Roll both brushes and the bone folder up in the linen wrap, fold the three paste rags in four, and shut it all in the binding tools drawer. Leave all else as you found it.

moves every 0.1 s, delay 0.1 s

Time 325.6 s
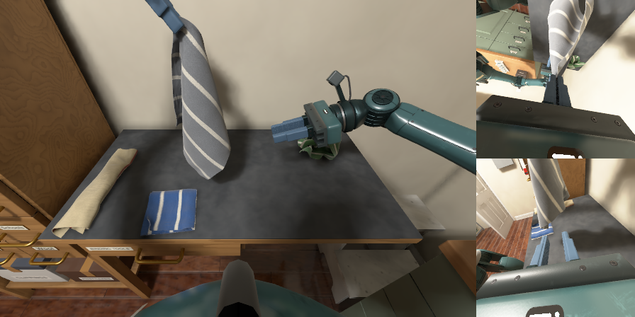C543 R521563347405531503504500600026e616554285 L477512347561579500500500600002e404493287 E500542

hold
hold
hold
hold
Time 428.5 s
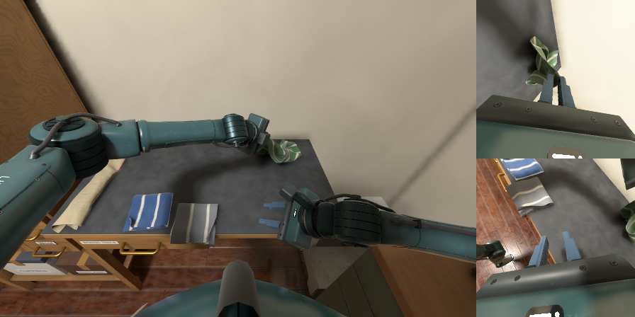C543 R516606320445567549535465587030e619570273 L523594387548559565535419547011e433549314 E500542

R502493502498501502500 L488470489495497504500
R498490503498501504500 L484471489496499506500
R495487504497502506500 L481471490497502508500
R494487505497502507500 L478471490497503510500
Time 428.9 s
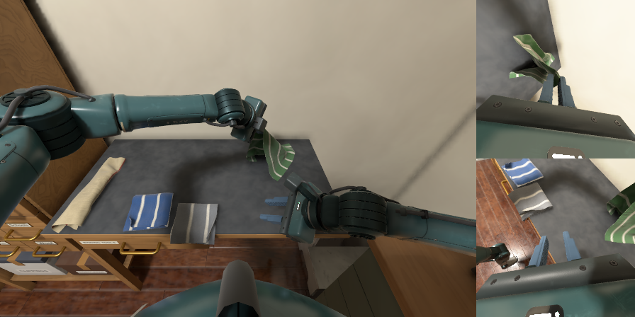C543 R517602321442566547538470588030e620567273 L517582382543566562540425552011e428538314 E500542

R494487505498502507500 L478471490497503510500
R494486505498502507500 L479470489498503510500
R494486505498502507500 L479470490498502510500
R494486505498502507500 L478470490497502510500
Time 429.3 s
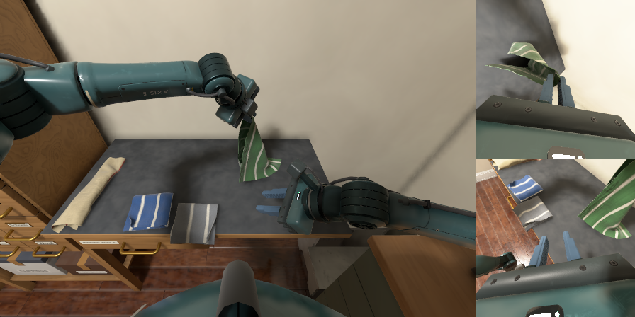C543 R514596323437562547543478587030e620567273 L508569377536573558552433553011e422527312 E500542

R494486505498502507500 L478471490497503510500
R494486505498503507500 L478471489498503510500
R494486505498503507500 L478470490498503509500
R494486505497502507500 L478469490497503510500
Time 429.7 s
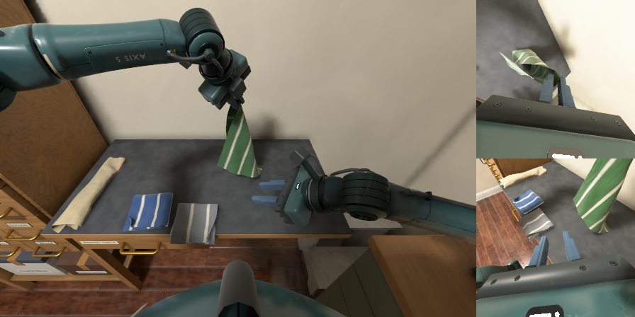C543 R512590325433556548548485586030e619567274 L499557373527580554563443552011e418519309 E500542

R494486506498502507500 L477471490498502510500
R492488505499502507500 L477474490501501513500
R489490504501503506500 L477477491504501515500
R488490504502503506500 L478479491506501517500e500477489
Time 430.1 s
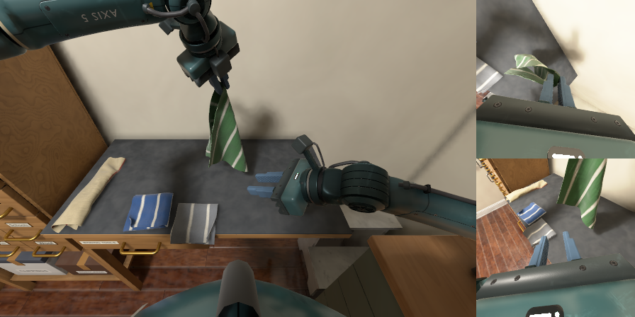C543 R509585327429551548552492585030e618567276 L490545368515583553573455551011e416511305 E500542

R488490504502503506500 L477479492506501517500e499478488
R488490504501503506500 L476479492506500517500
R488490504501503506500 L476479492506500516500
R488490504501503505500 L477478491506501516500
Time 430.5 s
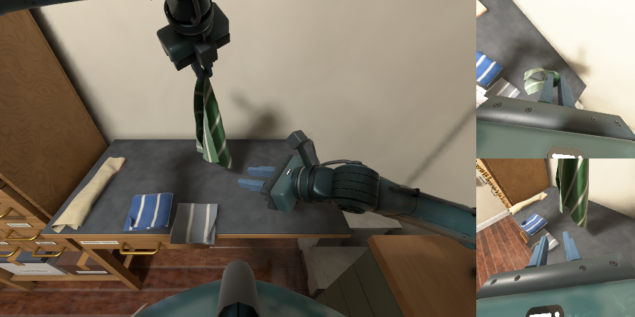C543 R503581329427543552556494583030e614572278 L480536365496580560583469546011e415502300 E500542

R488490504501503505500 L477477491506501517500
R488490504502503506500 L477478491505500517500
R489490504502503506500 L478478491505500517500
R489490504501503506500 L478477491506501516500
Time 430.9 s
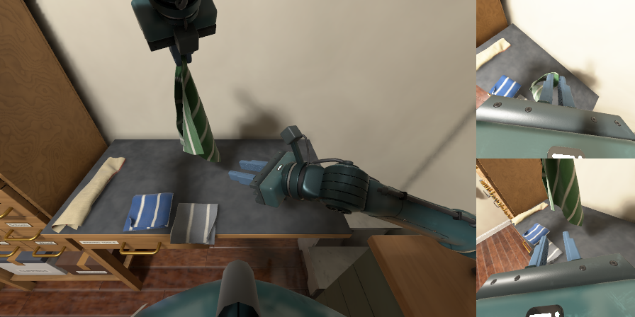C543 R498577331426536556560497580030e609577280 L470527361478571567589486543011e414496295 E500542

R489491504501502505500 L480479492506501515500
R492494502501501503500 L487487495504500510500
L495495498
hold
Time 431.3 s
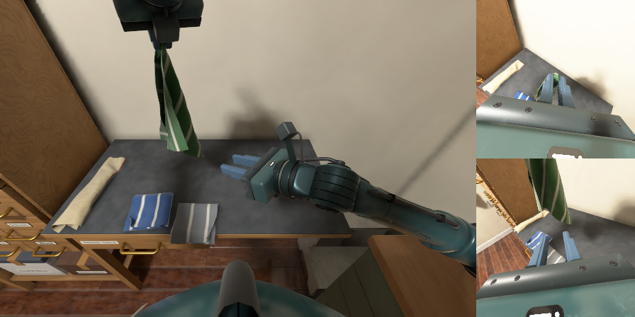C543 R495573332425531559562500579030e605581282 L463520358467561572591500542011e412491291 E500542

hold
hold
hold
R501501500
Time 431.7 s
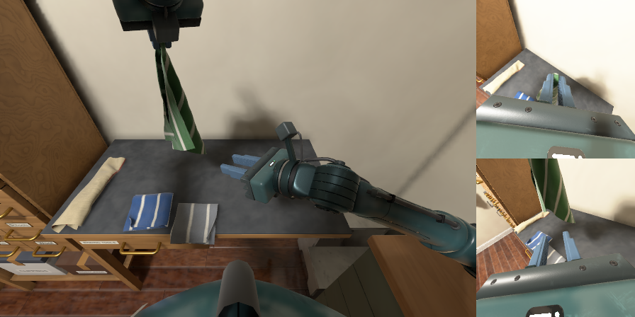C543 R495573332425531559562500579030e604581282 L463520358467561572591500542011e412491291 E500542

hold
hold
hold
hold
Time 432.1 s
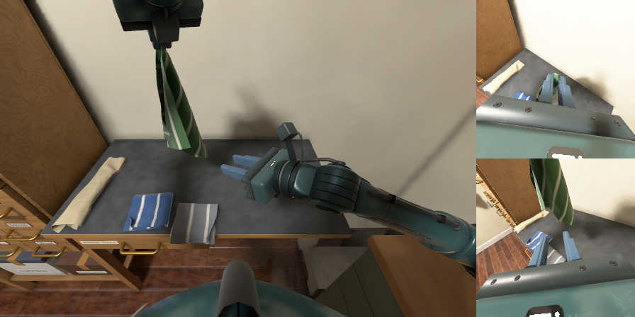C543 R495574332425531559562500579030e605581282 L463520358467561572591500542011e412491291 E500542

hold
hold
hold
hold
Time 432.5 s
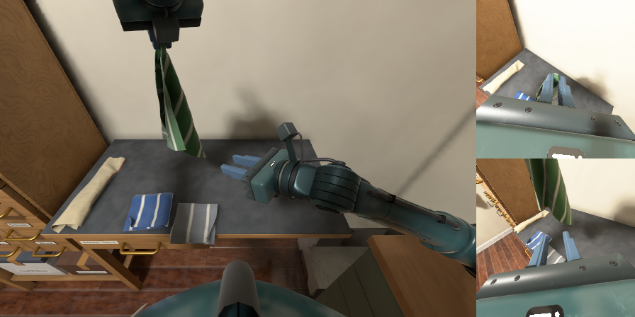C543 R495574332425531559562500579030e605581282 L463520358467561572591500542011e412491291 E500542

hold
hold
hold
hold
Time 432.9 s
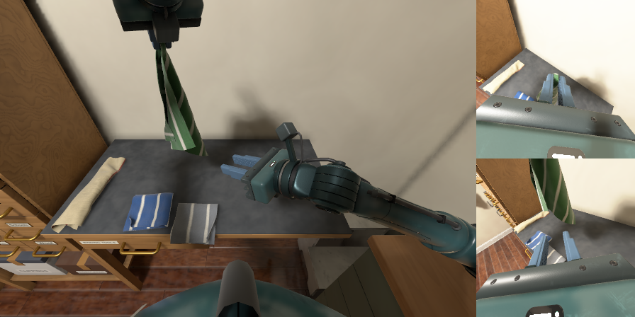C543 R495574332425531559562500579030e605581282 L463520358467561572591500542011e412491291 E500542

hold
hold
hold
hold
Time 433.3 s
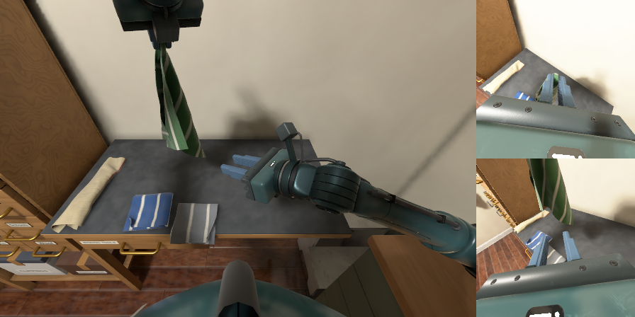C543 R495574332425531559562500579030e605581282 L463520358467561572591500542011e412491291 E500542

hold
hold
hold
hold
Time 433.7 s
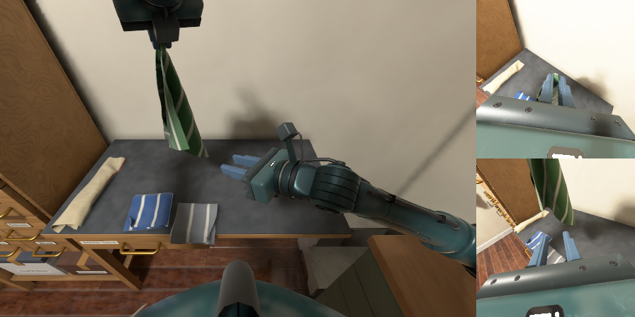C543 R495574332425531559562500579030e605581282 L463520358467561572591500542011e412491291 E500542

hold
hold
hold
hold
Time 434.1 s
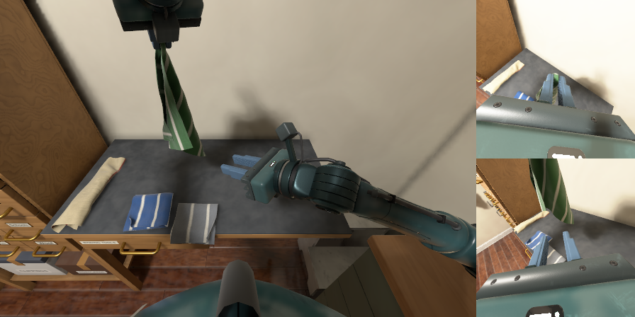C543 R495574332425531559562500579030e605581282 L463520358467561572591500542011e412491291 E500542

R491499505500495506500
R483498510500490511500
R479498512499488514500
R480496512499487514500
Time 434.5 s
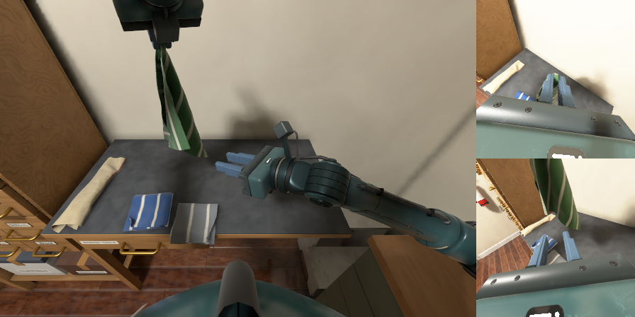C543 R490573335417523551554506584030e604581283 L463520358467561572591500542011e412491291 E500542

R480496511500487514500
R480496511500487514500
R480496511499487514500
R483495513500489513500
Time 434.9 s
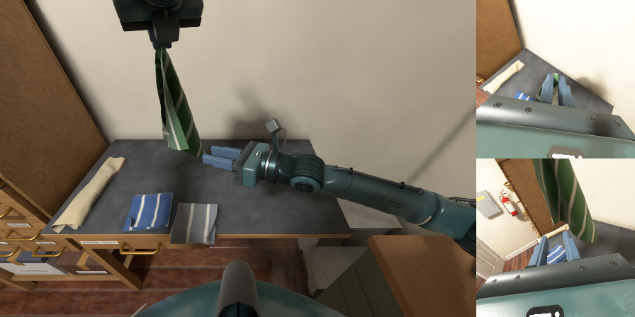C543 R482572340406506535535516592030e602574290 L463520358467561572591500542011e412491291 E500542

R492497509500493508500
hold
R500500499
hold
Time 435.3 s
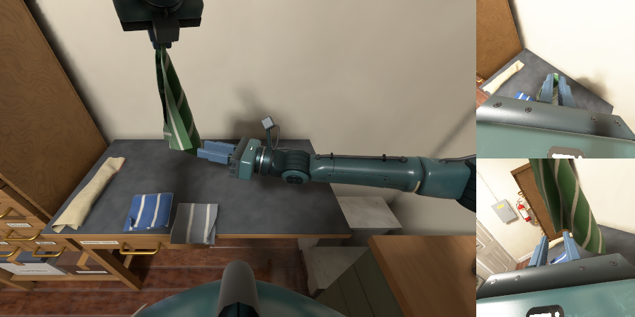C543 R479570343404496527525519595030e599557300 L463520358467561572591500542011e412491291 E500542

hold
hold
R500500499
hold
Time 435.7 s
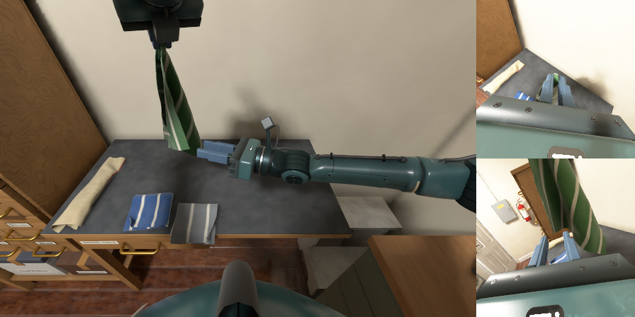C543 R479570343404496527525519595030e599557300 L463520358467561572591500542011e412491291 E500542

hold
hold
R494500501
R488499502
R484499502
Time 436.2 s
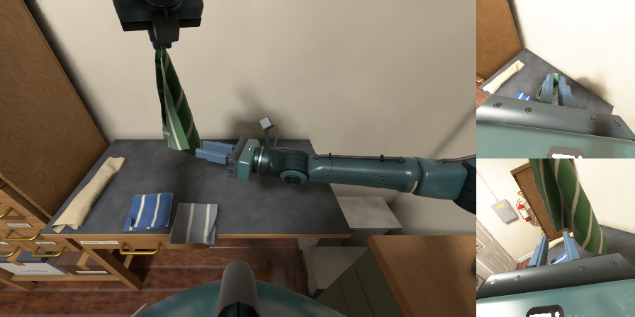C543 R477570343404496526525519595030e598557300 L463520358467561572591500542011e412491291 E500542

R484499503
R484499503
R485499504
R485500504
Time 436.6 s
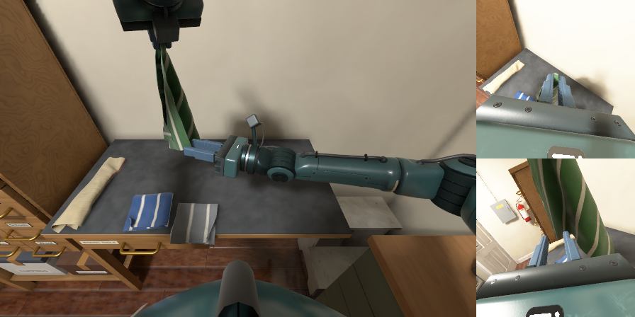C543 R470570344404497526525519595030e593560303 L463520358467561572591500542011e412491291 E500542

R486500504
R491500502
hold
hold
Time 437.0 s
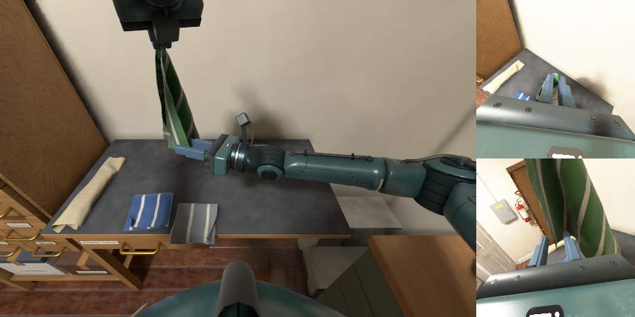C543 R466570345404497526525519595030e588562305 L463520358467561572591500542011e412491291 E500542

hold
R500500500500500500496
hold
hold
R500500500500500500496
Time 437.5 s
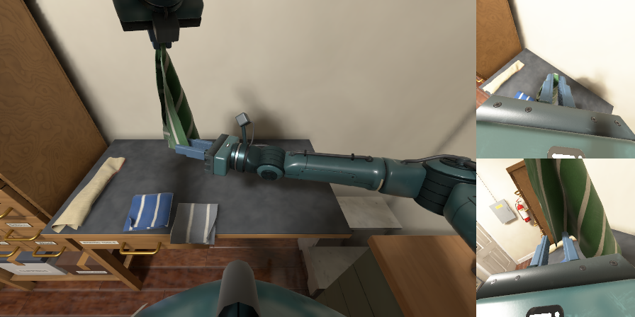C543 R466570345404497526525519595026e588562304 L463520358467561572591500542011e412491291 E500542

hold
R499499500500500500496
hold
R500500500500500500496
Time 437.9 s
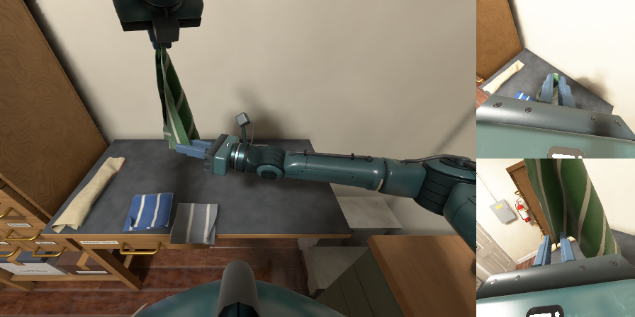C543 R466570345404497526525519595018e588562305 L463520358467561572591500542011e412491291 E500542

hold
R500500500500500500496
R500500500
R500500500500500500497
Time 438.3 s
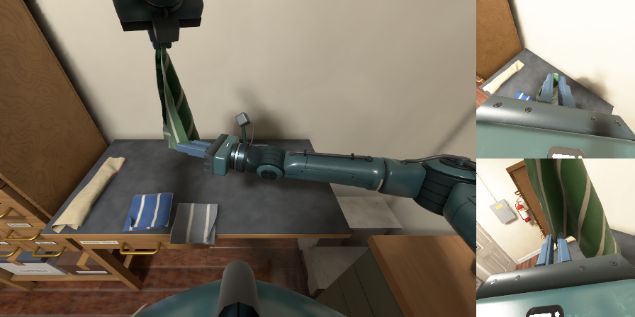C543 R466570345404497526525519595010e588562305 L463520358467561572591500542011e412491291 E500542

hold
R500500500500500500497
hold
hold
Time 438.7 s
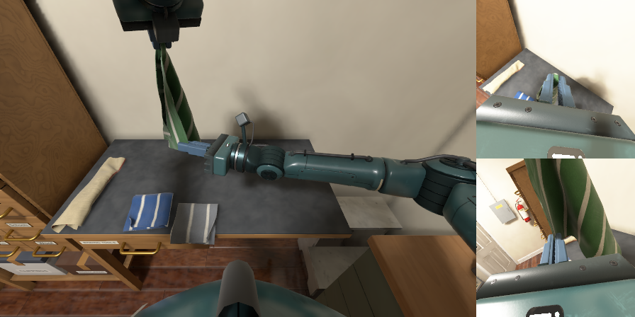C543 R466570345404497526525519595002e588562305 L463520358467561572591500542011e412491291 E500542

R500500500500500500506
hold
hold
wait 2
R503500498501504496500 L501502499498500497500
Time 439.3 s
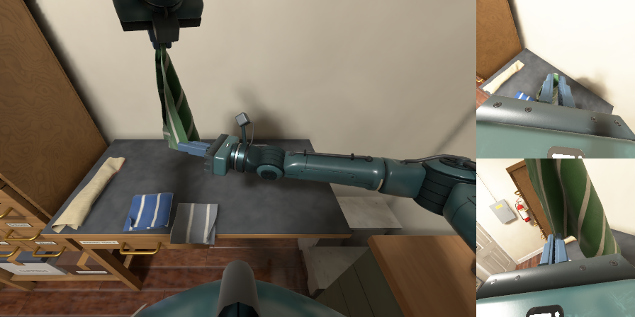C543 R466570345404497526525519595002e588562305 L463520358467561572591500542011e412491291 E500542

R506499496502507491500 L503503498496500494500
R510501496502509488500 L504504497496500493500
R511500497502510488500 L504504497496499493500
R511500498502510489500 L504505497496499493500
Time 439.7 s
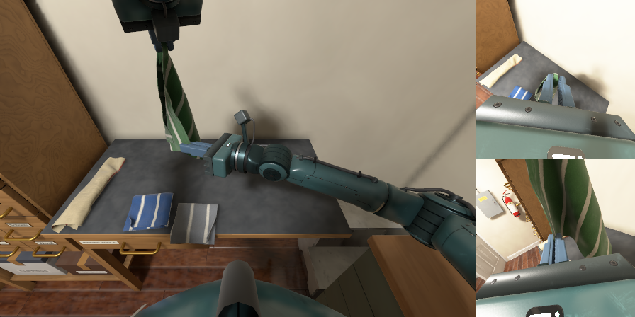C543 R468570344407508535536513592002e588577298 L465521357472567569590495542011e411492291 E500542

R511500498502510489500 L504505497496499493500
R511500497502510489500 L504505497496500493500
R511499497502509489500 L504504497495499492500
R516498497499505488500 L505506495494497490500
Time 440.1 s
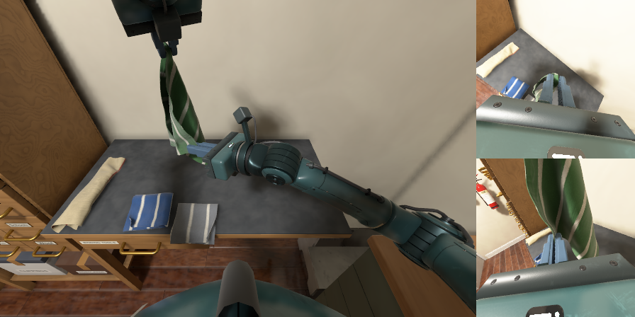C543 R473570342415521549550503586002e585586293 L466523356479574564589488544011e410494292 E500542

R521496496496501488500 L507508494493494488500
R525496496494499489500 L508510493493493486500
R525496496493498489500 L508510492492493486500
R525496496493498489500 L508509492492493486500e496504501
